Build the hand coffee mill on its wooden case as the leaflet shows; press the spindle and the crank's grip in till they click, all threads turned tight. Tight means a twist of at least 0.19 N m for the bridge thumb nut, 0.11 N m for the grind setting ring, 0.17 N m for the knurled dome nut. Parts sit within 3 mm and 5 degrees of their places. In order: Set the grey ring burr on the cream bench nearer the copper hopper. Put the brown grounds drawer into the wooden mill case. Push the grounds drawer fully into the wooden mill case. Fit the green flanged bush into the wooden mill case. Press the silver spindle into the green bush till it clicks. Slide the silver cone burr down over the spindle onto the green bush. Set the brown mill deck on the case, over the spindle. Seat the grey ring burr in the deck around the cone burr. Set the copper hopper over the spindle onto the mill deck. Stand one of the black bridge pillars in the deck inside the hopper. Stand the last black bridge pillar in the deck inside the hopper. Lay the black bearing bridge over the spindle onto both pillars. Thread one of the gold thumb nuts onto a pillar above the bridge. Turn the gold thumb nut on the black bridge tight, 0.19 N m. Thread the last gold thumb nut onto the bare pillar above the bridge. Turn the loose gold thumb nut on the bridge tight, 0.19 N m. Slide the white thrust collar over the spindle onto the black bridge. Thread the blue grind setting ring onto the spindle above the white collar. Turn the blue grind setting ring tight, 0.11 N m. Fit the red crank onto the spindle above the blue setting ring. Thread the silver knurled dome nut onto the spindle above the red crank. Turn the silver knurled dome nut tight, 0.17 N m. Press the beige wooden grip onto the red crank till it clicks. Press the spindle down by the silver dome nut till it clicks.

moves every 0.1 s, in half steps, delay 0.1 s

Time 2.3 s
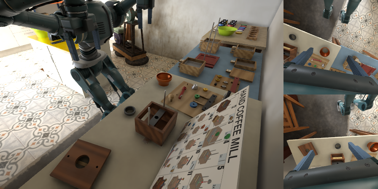C538 R444551382501600500544500590110e371514389 L501544461501600499544500590110e508502535

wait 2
B500497502
B500494504
B500491506
B500489507
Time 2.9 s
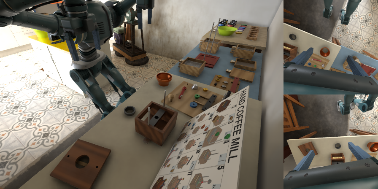C538 R444551381501600500543500590110e371514386 L500544460501600499543500590110e507502534

B500487509
B500484511
B500482513
B501479515
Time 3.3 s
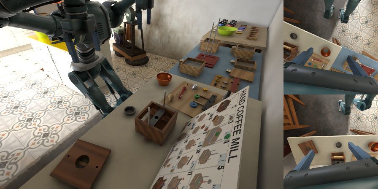C538 R445551376501600500541500591110e372514380 L499544457501600499541500591110e504502532

B501476517
B501474518
B500472519
B500470520
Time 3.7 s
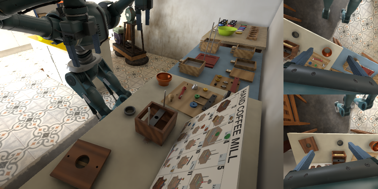C538 R448551369501600500536500593110e375514368 L498544452501600499536500593110e499502527

B501468522
B501467524
B501465525
B501464525
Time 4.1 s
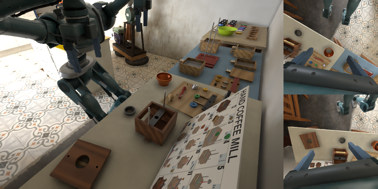C538 R453551358501600500529500596110e379514353 L496544445501600499529500596110e492502520

B501462526
B501461527
B501460528
B501460528
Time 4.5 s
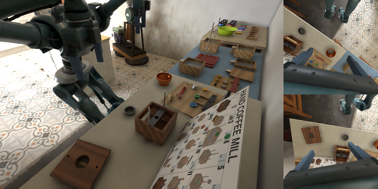C538 R457551348501600500522500598110e385514337 L494544438501600500522500598110e485502512

B501459529
B501458529
B501458529
B502458529
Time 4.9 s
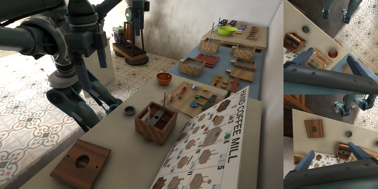C538 R465551335501600500513500599110e393514319 L493544428501600500513500599110e477502502

B502459529
B501459529
B501459529
B501459528
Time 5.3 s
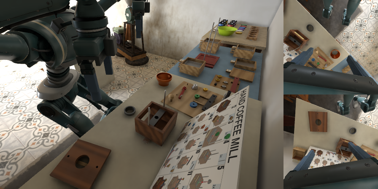C538 R472551326501600500505500600110e402514303 L493544421501600500505500600110e471502492

B501460527
B501461527
B501463526
B501465525
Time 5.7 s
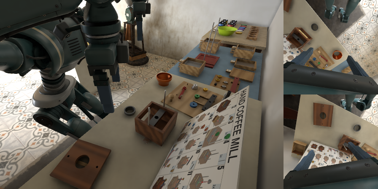C538 R480551316501600500498500600110e412514288 L494544413501600500498500600110e466502482

B501466524
B501467523
B501469521
B500471520
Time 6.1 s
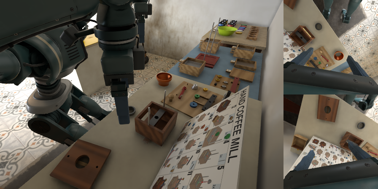C538 R487551309500600501491500600110e422514276 L495544406501600500491500600110e463502473

B500473519
B500475517
B501478515
B501480514
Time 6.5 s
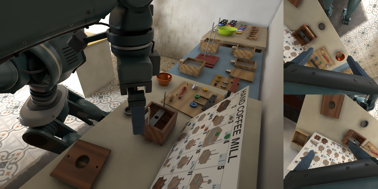C538 R493551303500600501486500599110e429514267 L496544401501600500486500599110e460502466

B500483512
B500485510
B500488508
B500491507
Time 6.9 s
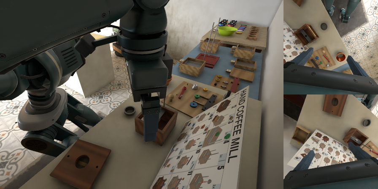C538 R497551300500600501483499599110e434514262 L496544397501600500483500599110e459502462

B500494505
B500496503
hold
hold
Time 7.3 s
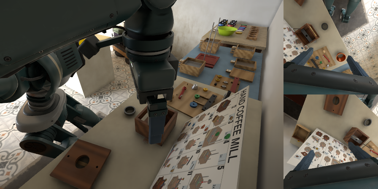C538 R498551300500600501482499598110e436514261 L497544397501600500482500598110e459502461

hold
hold
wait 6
R499500498500502500500
R499500498500506500500
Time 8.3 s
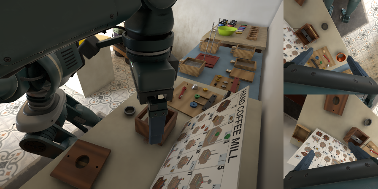C538 R498551300500600501482500598110e436514261 L497544397501600500482500598110e459502461

R499500496500512500500
R500500494497516499500
R499498490497522499500
R498498488497526499500
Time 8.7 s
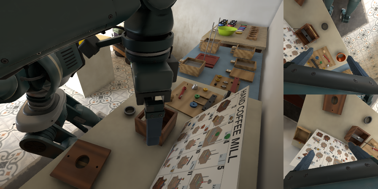C538 R498551298501600499494501600110e435514261 L497544397501600500482500598110e459502461

R498498488497530499500e489494499
R497500486497534499500e490492501
R497498484497540499500e487494500
R496500482497544497500e487496498
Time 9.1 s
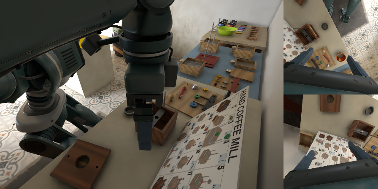C538 R497550296501600498514502599110e433513261 L497544397501600500482500598110e459503461

R495498480497548497500
R495498479497552497500
R494498477497556497500
R494500475496558495500e482498498
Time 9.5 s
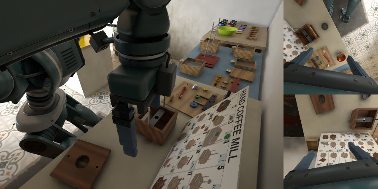C538 R496550291502600495553503585110e430513260 L497544397501600500482500598110e459502461

R493500473496562495500e480496498
R490500472497566492500e478496499
R490500470497570492500e478498497
R490500470497572492500e478500497
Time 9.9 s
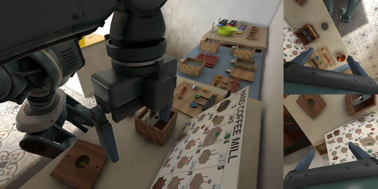C538 R495550286504600492582502557110e426513259 L497544397501600500482500598110e459502461

R488500470497574492500e480502496
R487502468499578492500e478502497
R487502467499580492500e475504496
R484504465499582490500e476504498
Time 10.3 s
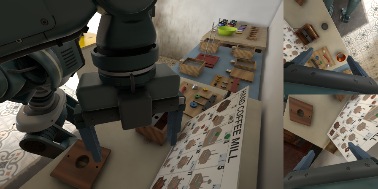C538 R492550279504599489600497506110e421513259 L497544397501600500482500598110e459502461

R482504466501584489500e473506496
R482506466501584489500e473508496
R482508466501586489500e473508496
R481508468501586489500e475510496
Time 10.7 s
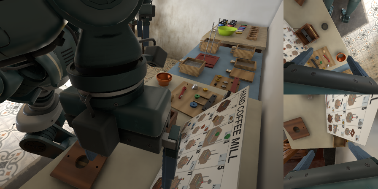C538 R489552272504599487585490449110e416515258 L496544397501600500482500598110e459502461

R481508468502586489500e475512496
R479512469502586489500e473514496
R479514469502588489500e476514498
R480516471503586490500e478514497
